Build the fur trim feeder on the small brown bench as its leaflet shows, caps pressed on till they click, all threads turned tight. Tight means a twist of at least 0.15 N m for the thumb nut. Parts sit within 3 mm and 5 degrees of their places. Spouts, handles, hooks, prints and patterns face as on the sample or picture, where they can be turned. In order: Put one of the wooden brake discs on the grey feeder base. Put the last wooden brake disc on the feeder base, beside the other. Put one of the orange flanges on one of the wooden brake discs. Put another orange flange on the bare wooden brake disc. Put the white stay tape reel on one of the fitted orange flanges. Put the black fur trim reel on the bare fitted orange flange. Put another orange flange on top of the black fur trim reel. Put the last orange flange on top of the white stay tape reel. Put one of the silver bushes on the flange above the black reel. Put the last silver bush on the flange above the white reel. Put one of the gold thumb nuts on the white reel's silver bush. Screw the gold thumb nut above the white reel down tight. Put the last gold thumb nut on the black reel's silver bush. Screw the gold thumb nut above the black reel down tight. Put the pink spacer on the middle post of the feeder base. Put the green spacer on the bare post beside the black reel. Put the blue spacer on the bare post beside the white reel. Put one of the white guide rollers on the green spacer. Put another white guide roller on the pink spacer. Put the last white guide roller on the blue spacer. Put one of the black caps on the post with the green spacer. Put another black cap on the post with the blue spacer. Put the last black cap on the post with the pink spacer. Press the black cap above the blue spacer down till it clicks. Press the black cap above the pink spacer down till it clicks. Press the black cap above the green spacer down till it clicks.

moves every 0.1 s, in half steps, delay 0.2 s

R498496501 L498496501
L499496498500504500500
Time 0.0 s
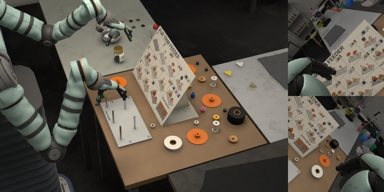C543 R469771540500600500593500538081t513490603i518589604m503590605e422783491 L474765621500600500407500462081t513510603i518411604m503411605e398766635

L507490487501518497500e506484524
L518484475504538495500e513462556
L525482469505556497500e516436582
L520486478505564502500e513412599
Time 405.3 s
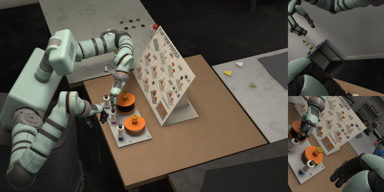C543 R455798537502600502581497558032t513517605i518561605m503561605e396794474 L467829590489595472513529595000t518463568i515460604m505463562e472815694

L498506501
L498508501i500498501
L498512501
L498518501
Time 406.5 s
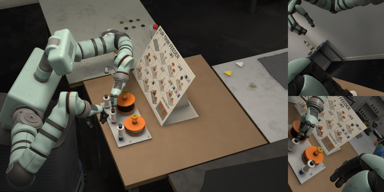C543 R455799537502600502581497558032t513517605i518561605m503561605e397795474 L467830591489595470513531594000t518463568i514459605m505463562e471817695

hold
hold
L498502501i499498501
L496504502i499497501
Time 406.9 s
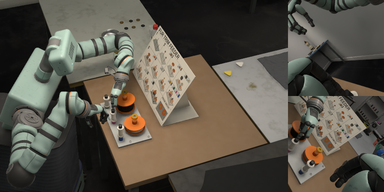C543 R455798537503600502581497558032t513517605i518561605m503561605e396794474 L467830591489595470513531594000t518463568i514459605m505463562e471817694

L496498502i500498501
L497488499i500501499
L497482499i500502499
L498482501
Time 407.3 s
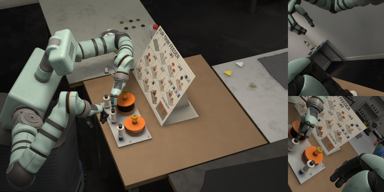C543 R455798537502600502581497558032t513517605i518561605m503561605e396794474 L467830591489595471513531594000t518463568i514458605m505463562e471817695

L498486501i500502500
hold
Li500501500
Li500499501
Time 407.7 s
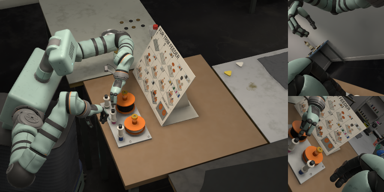C543 R455798537503600502581497558032t513517605i518561605m503561605e396794474 L467827590489595471513531594000t518463568i515461604m505463562e472815694

hold
L497502504
L498506505
L499508503
L498508501
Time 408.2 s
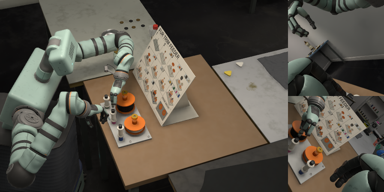C543 R455798537503600502581497558032t513517605i518561605m503561605e396794474 L467828591489595471513531594000t518463568i515461604m505463562e472815694

L498508501
L498506501
L496506502
L496508502
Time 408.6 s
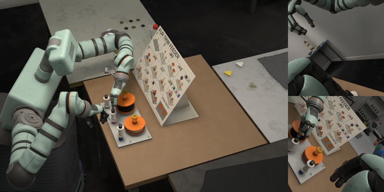C543 R455798537502600502581497558032t513517605i518561605m503561605e396794474 L467830591489595471513531594000t518463568i515461604m505463562e471817695

L498512501
L498518501i499498501
L498524501
L498532501i499498501
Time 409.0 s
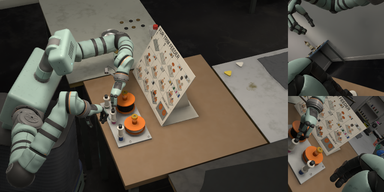C543 R455798537503600502581497558032t513517605i518561605m503561605e396794474 L467830591489595470513531594000t518463568i515460604m505463562e471817695

L499536498i500499500
R502500499 L502500499500500500500
L502500499
hold
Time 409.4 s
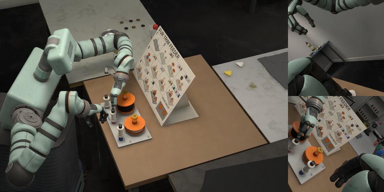C543 R455798537503600502581497558032t513517605i518561605m503561605e396794474 L467831592489594469513532594000t518463568i514459605m505463562e471818696

Li500499500
hold
hold
L497502499
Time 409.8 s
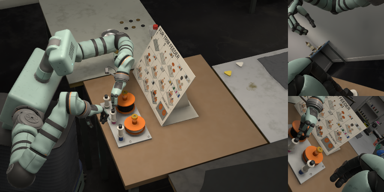C543 R455799537503600502581497558032t513517605i518561605m503561605e396794474 L467830591489594469513533594000t518463568i515461604m505463562e471818696

L495504498
L495500498
L496490500
L497482499
L498480501i500499500
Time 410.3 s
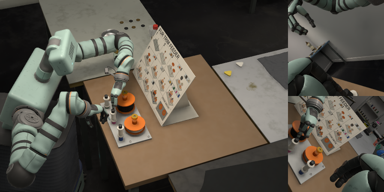C543 R455799537503600502581497558032t513517605i518561605m503561605e396794474 L467830591489594469513532594000t518463568i515462604m505463562e471818695

L498486501
Li499500500
Li499500500
Li500499501
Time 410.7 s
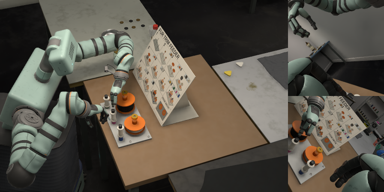C543 R455799537503600502581497558032t513517605i518561605m503561605e396794474 L467827591489594469513532594000t518463568i515462604m505463562e471816695

Li500498501
L497500499
L496506497
L496508497
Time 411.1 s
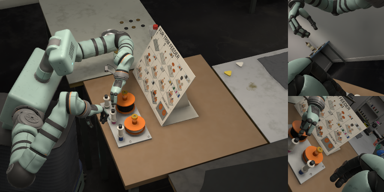C543 R455799537503600502581497558032t513517605i518561605m503561605e396794474 L467827591489594469513532594000t518463568i515461604m505463562e471816695

L497508499
L498508501
L498506501
L498506501
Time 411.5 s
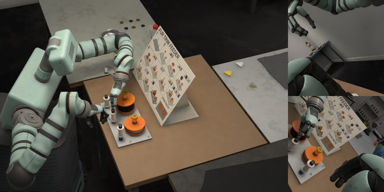C543 R455799537502600502581497558032t513517605i518561605m503561605e396794474 L467830590489594469513532594000t518463568i515460605m505463562e471817694

L498508501
L498514501
L498520501i499500500
L498526501
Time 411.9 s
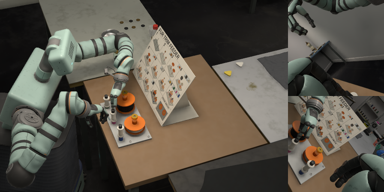C543 R455798537503600502581497558032t513517605i518561605m503561605e396794474 L467830590489594469513533594000t518463568i515460605m505463562e471818695

L499532498
L501536497
L502500499500500500500i499500500
R504500498 Li500501500
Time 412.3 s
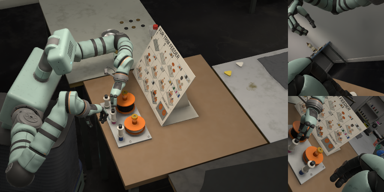C543 R455798537503600502581497558032t513517605i518561605m503561605e396794474 L467831590489594467513534593000t518463568i514459605m505463562e471819695

L501502497i500502499
hold
hold
Li500499500
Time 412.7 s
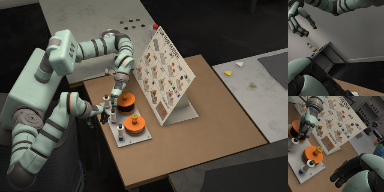C543 R456799537502600502581497558032t513517605i518561605m503561605e397795474 L467830590489594467513534593000t518463568i514459605m505463562e471819695

L498500501
L498498501i499498501
Li499498501
L496502502i500503499
L496500500i500503499
L496492500i500504499
